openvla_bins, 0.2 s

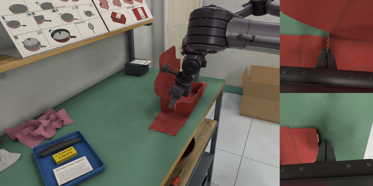R 318 -76 1240, -1 94 35, 48 -31 82, 1. L 134 52 941, -28 77 57, 46 -41 79, 2. Base. Camera 512, -5 -89 -44

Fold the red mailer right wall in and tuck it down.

125 126 123 107 123 140 12 128 128 128 128 128 128 0 128 128 128
